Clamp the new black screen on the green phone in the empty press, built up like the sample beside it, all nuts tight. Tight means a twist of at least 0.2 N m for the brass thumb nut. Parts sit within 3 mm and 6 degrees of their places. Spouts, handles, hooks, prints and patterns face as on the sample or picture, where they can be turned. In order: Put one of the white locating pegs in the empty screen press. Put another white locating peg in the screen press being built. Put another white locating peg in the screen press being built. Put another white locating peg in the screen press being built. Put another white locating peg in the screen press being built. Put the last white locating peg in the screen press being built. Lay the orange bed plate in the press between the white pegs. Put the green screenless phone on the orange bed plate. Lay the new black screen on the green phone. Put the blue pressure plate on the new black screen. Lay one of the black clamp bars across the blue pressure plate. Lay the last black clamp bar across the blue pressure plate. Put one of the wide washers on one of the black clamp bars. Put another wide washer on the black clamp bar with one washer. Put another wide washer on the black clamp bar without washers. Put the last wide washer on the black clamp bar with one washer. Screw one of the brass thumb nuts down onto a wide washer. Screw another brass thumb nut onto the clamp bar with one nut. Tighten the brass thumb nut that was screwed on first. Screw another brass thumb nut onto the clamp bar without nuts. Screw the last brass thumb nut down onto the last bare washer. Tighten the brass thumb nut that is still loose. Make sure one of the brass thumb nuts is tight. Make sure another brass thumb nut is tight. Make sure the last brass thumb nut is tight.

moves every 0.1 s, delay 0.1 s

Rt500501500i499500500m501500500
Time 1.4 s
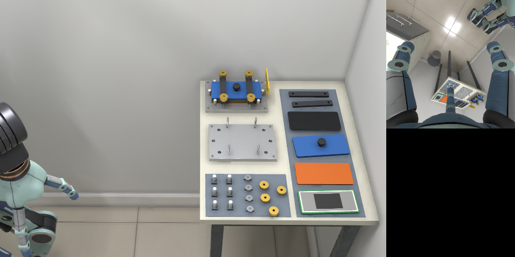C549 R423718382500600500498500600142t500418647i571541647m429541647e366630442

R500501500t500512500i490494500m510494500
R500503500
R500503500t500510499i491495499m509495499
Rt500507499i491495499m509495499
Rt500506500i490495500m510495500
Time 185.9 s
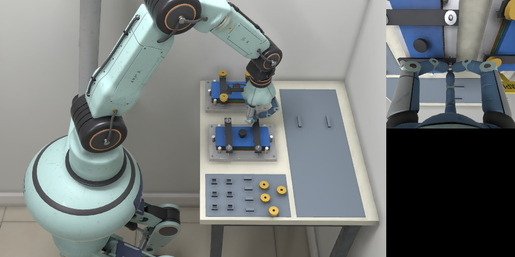C549 R547785503501600500550500587012t500486632i511506632m487507632e491662475

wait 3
R500501501
R500502501
R500504500
R500505500
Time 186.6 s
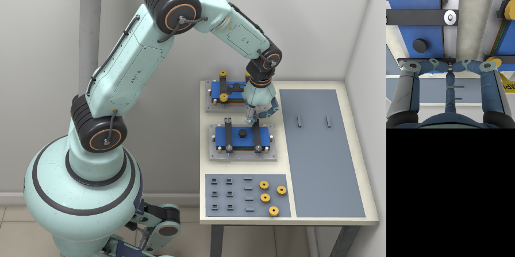C549 R547786503501600500550500587012t500486632i512505632m487507632e491662475

R500505500
R500505500
R500505500
R500504500
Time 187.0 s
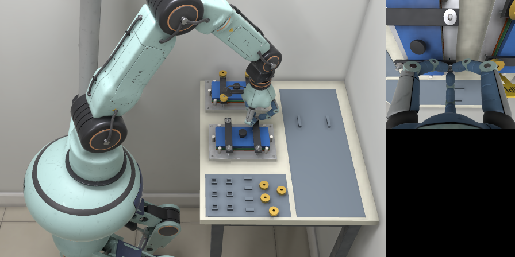C549 R547788503501600500550500587012t500486632i512505632m487507632e492663476

R500504500
R500504500t500504497m504496497
hold
hold
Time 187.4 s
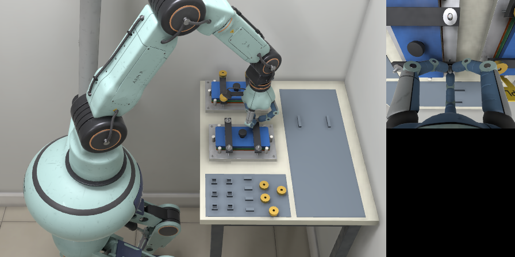C549 R547790503501600500550500587012t500486632i512505632m486507632e493664476

hold
Rt500502499i498499499m502498499
R500500500500499500500t500500501i499500500m501500500
Rt500498500i502501500m498501500
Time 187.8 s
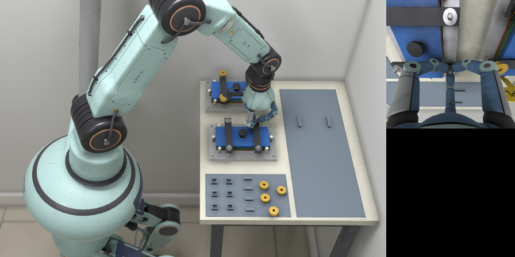C549 R547790503501600500550500587012t500486632i512505632m486507633e493664476

R500499500500498500500t500495500i504502500m496502500
R500493500500497500500t500489500i510506500m491505500
R500487499500495500500i509506500m493505500
R500487495500491500500t500494500
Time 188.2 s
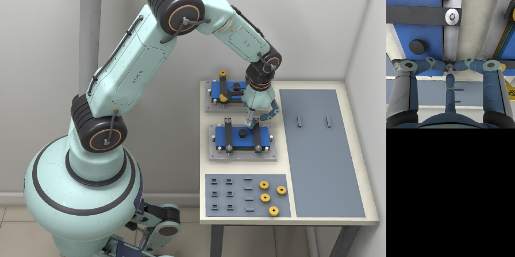C549 R547789503501600500547500588022t500481633i516508632m483509633e492663476

R501491488500487501500
R501495477500481501500
R502496466500477500500
R502498456500473500500i500501500
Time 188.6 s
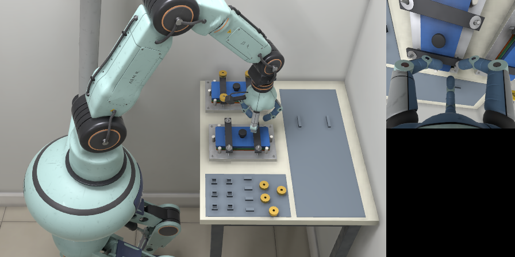C549 R548784498500600500529500596034t500475633i522512632m478513633e490661473

R502499452500470500500
R502500450499469500500
R502501450499469500500
R502503451499471500500
